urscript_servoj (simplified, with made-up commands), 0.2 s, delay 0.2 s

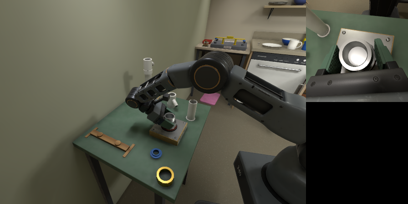R joints 22 61 67 -21 103 -20, 442 -222 69, -82 -4 -57, -5 100 0, 66. Torso joints 520. Camera 404 302 513, 18 -81 -55, -98 -21 -1
servoj([0.3790, 1.0579, 1.1775, -0.3602, 1.8059, -0.3422])
rq_move(77)
set_torso([0.520])

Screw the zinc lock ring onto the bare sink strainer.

servoj([0.6170, 1.0958, 1.1060, 0.2419, 1.8726, 0.2418])
rq_move(87)
